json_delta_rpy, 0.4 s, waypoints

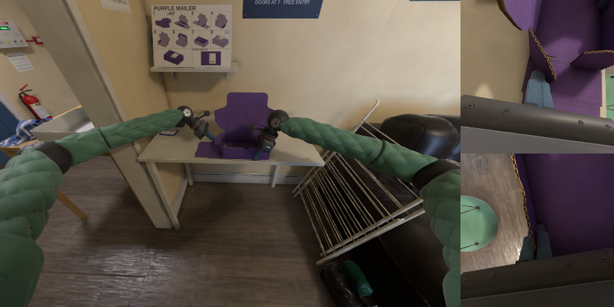R 740 -92 20, 0 34 -94, 100 1 0, 3. L 866 126 28, 3 -69 -72, -100 -1 -3, 0. Base. Camera 148 6 502, 78 4 -62, 5 -100 0

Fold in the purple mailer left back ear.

{"right": {"position": {"x": -0.4, "y": 0.1, "z": -8.2}, "rotation": {"roll": 0.0, "pitch": 0.3, "yaw": 0.0}, "grip": 0.00}, "left": {"position": {"x": -33.0, "y": -50.0, "z": 0.2}, "rotation": {"roll": 11.5, "pitch": -17.7, "yaw": 0.3}}, "base": {"forward": 0.0, "left": 0.1, "turn_left": 0.0}}
